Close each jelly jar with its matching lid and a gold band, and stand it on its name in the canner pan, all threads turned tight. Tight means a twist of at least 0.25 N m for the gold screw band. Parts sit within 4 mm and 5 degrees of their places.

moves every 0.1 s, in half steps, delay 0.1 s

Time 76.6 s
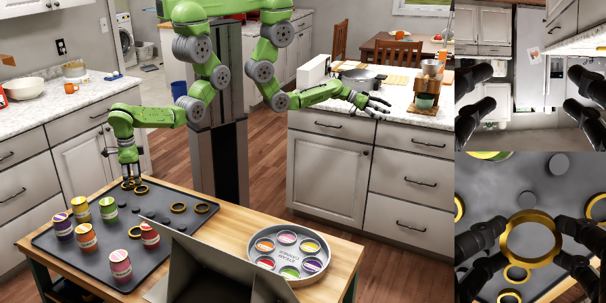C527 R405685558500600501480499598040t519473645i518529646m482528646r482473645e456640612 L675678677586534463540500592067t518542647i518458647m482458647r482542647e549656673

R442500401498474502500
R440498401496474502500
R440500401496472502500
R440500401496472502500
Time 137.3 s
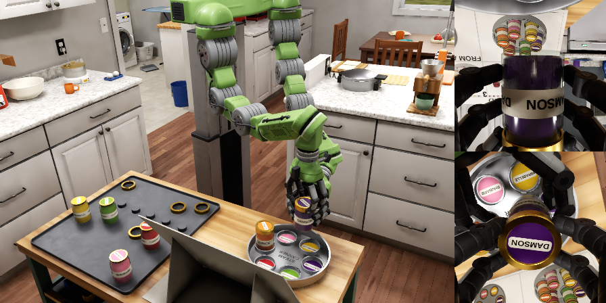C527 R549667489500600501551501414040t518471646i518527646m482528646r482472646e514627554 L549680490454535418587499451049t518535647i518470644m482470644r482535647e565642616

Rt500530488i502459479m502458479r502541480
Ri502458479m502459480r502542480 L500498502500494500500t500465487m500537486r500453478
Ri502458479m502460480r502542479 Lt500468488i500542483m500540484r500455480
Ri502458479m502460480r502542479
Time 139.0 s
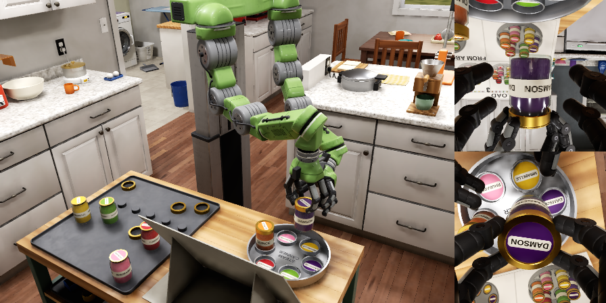C527 R549667489500600500563500422040t519471646i518527646m482527645r482472646e513626554 L560680508456535417588500453068t519542647i518458647m482459647r482542647e566654637

Ri502458479m502460481r502542480 L566498599498492500500
Ri502458479m502460481r502542480 L568498597498492502500
R500496502i502458479m502460481r502542480 L570500599500490502500
Ri502458479m502460481r502542480 L570498599500490500500
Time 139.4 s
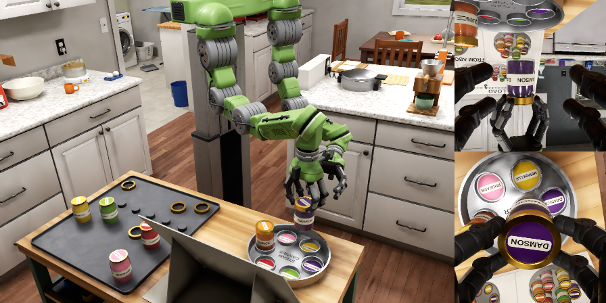C527 R549667489500600500563500422040t519471646i518527646m482527645r482472646e513626554 L572680526461534415591500458068t519542647i518458647m482459647r482542647e565658650

Ri502458479m502460481r502542480 L570498599498490500500
Ri502458479m502460481r502542480 L564500591498490500500
Ri502458479m502460481r502542480 L553500574500492500500
Ri502458479m502460481r502542480 L536498550500494500500
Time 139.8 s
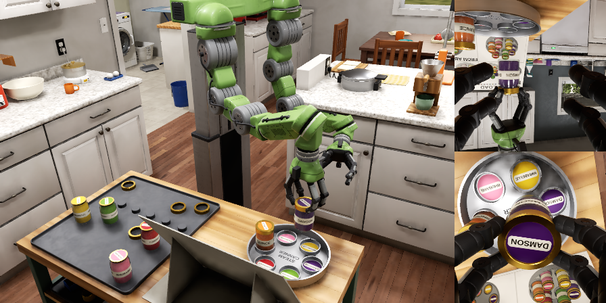C527 R549667489500600500563500422040t519471646i518527646m482527645r482472646e513626554 L588680547468534412594500466068t519542647i518458647m482459647r482542647e561660665

Ri502458479m502460481r502542480 L519498525
Ri502458479m502460481r502542480
Ri502458479m502460481r502542480
Ri502458479m502460481r502542480
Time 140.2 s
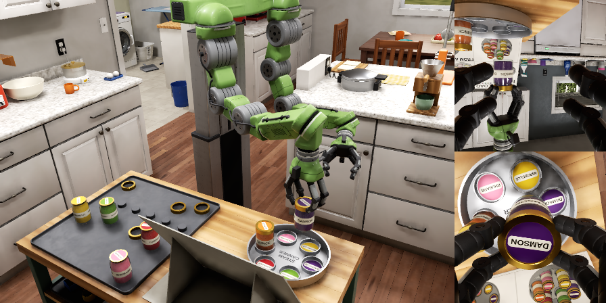C527 R549667489500600500563500422040t519471646i518527646m482527645r482472646e513626554 L591680551470534411595500468068t519542647i518458647m482459647r482542647e560660666

Ri502458479m502460481r502542480
Ri502458479m502460481r502542480
Ri502458479m502460481r502542480
Ri502458479m502460481r502542480 L498500504
Ri502458479m502460481r502542480
Ri502458479m502460481r502542479
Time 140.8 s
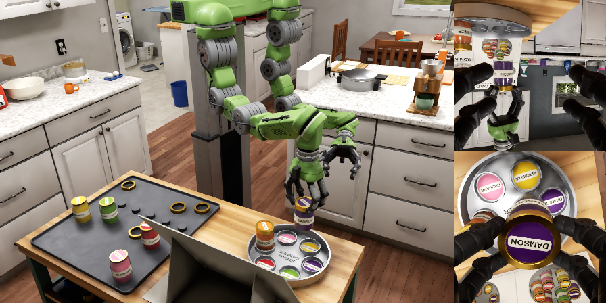C527 R549667489500600500563500422040t519471646i518527646m482527645r482472646e513626554 L591680551470534411595500468068t519542647i518458647m482459647r482542647e560660666

Ri502458479m502460481r502542479 L500498502
R500496500500498500500i502458479m502460481r502542479
R509494482500490500500i502458479m502460481r502542480
R518498461500478500500i502458479m502460481r502542480
R522524449500466500500i502458479m502460481r502542479
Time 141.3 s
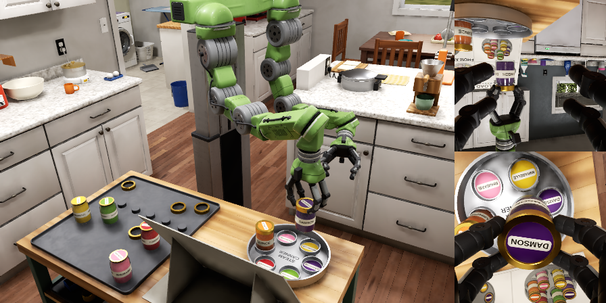C527 R550667486500600500566500425040t519471646i518527646m482527645r482472646e514626552 L591680551470534411595500468068t519542647i518458647m482459647r482542647e560660666

R522556449498458500500i502458479m502460481r502542479
R516570467498462498500t499530488i502458479m502460481r502542479
R507562488498472498500i502458479m502460481r502542479
R500538502i502458479m502460481r502542479
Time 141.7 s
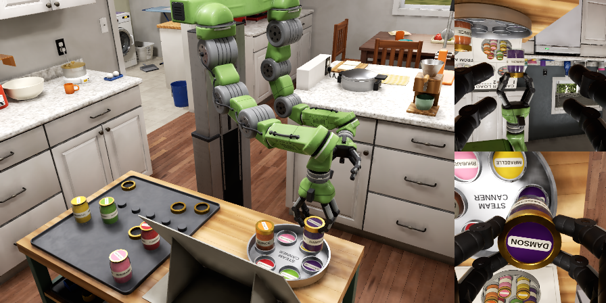C527 R554679477500600501583501444040t519471646i518527646m482527645r482472646e518625545 L591680551470535411595500468068t519542647i518458647m482459647r482542647e560660666

Ri502458479m502460481r502542479
R498496506498498500500i502458479m502460481r502542479
R500494504498498500500i502458479m502460481r502542479
R500496502i502458479m502460481r502542479
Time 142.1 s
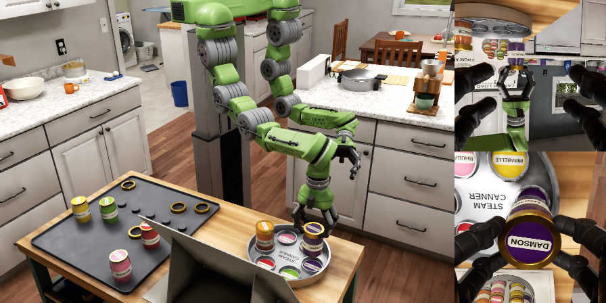C527 R554682477500600500586501448040t519471646i518527646m482527645r482472646e518627545 L591680551470534411595500468068t519542647i518458647m482459647r482542647e560660667

Ri502458479m502460481r502542479
Ri502458479m502460481r502542479
Ri502458479m502460481r502542479
Ri502458479m502460481r502542479 Le502510496
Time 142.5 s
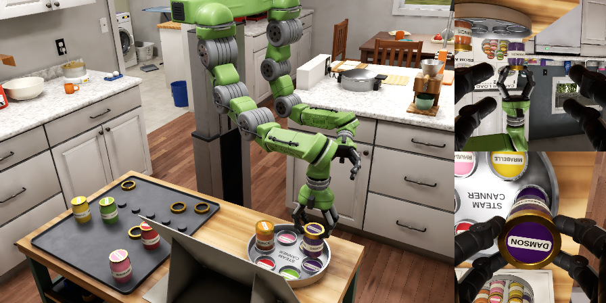C527 R554682477500600500586500448040t519471646i518527646m482527645r482472646e518628545 L591680551470534411595500468068t519542647i518458647m482459647r482542647e560660666

R500506506i502458479m502460481r502542479
R502526506i502458479m502460481r502542479
R504538504i502458479m502460481r502542479
R504538504i502458479m502460481r502542479
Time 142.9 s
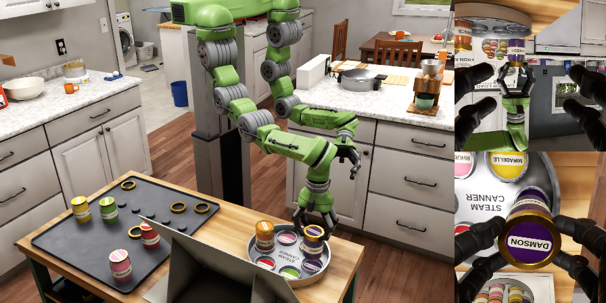C527 R554687477500600500586500448040t519471646i518527646m482527645r482472646e518630545 L591680551470534411595500468068t519542647i518458647m482459647r482542647e560662666

R502530504i502458479m502460481r502542479
R500524506i502458479m502460481r502542479
R498520504i502458479m502460481r502542479
R498516504i502458479m502460481r502542479
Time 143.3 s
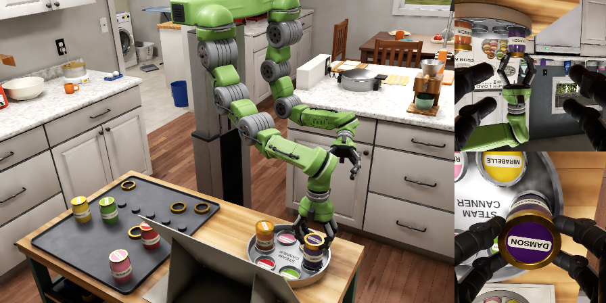C527 R555693478500600500586500448040t519471646i518527646m482527645r482472646e518633546 L591680551470534411595500468068t519542647i518458647m482459647r482542647e560662666

R498512504i502458479m502460481r502542479
R500508502i502458479m502460481r502542479
Ri502458479m502460481r502542479
R500498504i502458479m502460481r502542479
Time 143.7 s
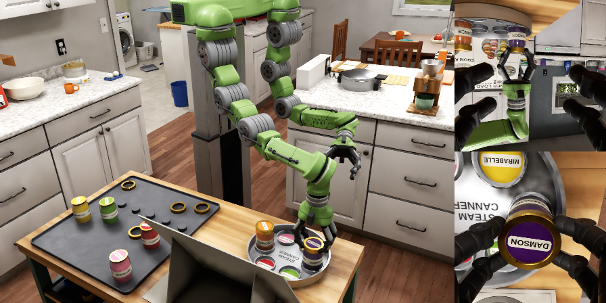C527 R555696477500600500586500448040t519471646i518527646m482527645r482472646e518633546 L591680551470534411595500468068t519542647i518458647m482459647r482542647e560662666

Ri502458479m502460481r502542479
Ri502458479m502460481r502542479
Rt499529489i502460481m502462483r502540481
Rt500514496i501479493m501480494r501521493
Rt500499500i500499500m500499500r500500501
Ri500501500m500501500r500499500
Rt500499500i500501500m500501500r500499500
Rt500499500i500501500m500501500r500499500
Rt500497500i500502500m500502500r500498500
Rt499492500i500508500m500508500r500493500
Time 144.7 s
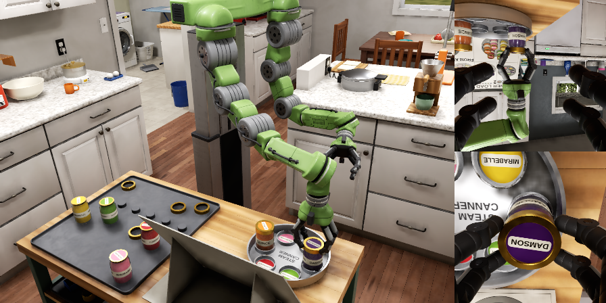C527 R555696478500600500586500448046t519469646i518530646m482530646r482468646e518633546 L591680551470534411595500468068t519542647i518458647m482459647r482542647e560662666

Ri500510500m500509500r500492500
Rt500496500i500507500r500494500
Ri500502500m500503500r500498500
hold
